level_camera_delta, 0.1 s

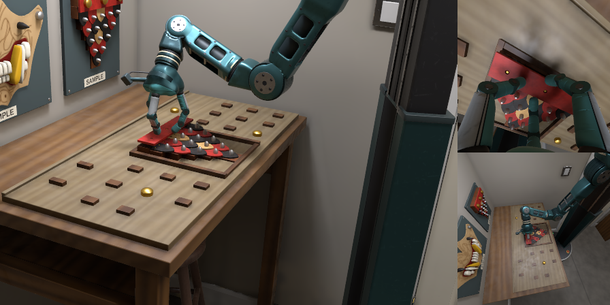R -132 531 1384, -1 100 -2, 38 3 92, 41, tips 0 -25 151, 27 16 153, -27 15 153. Base. Camera 601, 3 39 92, 100 -7 0

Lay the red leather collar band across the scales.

R500501500500500500485t500498500i495497498m505497498 B500500500
